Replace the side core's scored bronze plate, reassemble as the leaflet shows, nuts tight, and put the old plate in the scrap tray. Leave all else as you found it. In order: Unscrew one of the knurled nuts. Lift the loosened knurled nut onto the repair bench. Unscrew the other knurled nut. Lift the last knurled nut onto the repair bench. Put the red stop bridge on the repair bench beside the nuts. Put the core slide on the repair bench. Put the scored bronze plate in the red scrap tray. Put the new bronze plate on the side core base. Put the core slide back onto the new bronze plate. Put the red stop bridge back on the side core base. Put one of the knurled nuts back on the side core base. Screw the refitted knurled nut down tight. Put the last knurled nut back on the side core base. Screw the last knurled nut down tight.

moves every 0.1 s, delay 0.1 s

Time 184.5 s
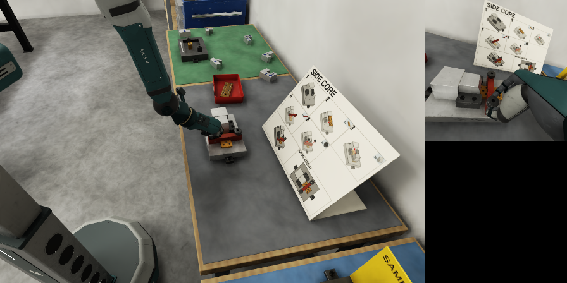C546 R495662412509593536597500476015t513526624i516568625m506544563e438530391

Rt501495500i499504500m500500506
Rt501499500i499500500m500500506
Rm500500505
Rm500500504
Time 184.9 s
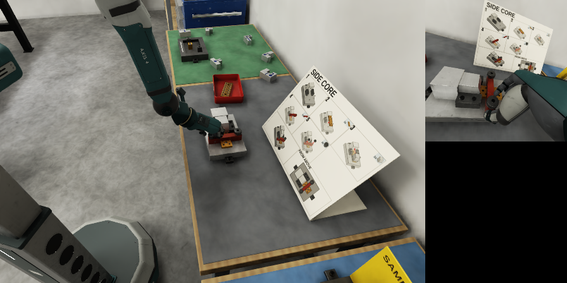C546 R495662412509593536597500476024t514520624i515573625m506544571e438530391

hold
hold
R499484500t501487500i500513500m500500501
R498468500499498498500t501478500i500523500
R492459498496494492500t501480500
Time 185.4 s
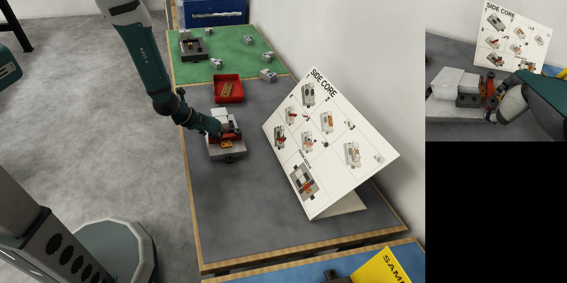C546 R495660412509593536597500476027t514517624i515576625m506544574e438528391

R483461497493490486500
R479469497490487481500t500496500
R477480497488487479500
R476488497487487478500
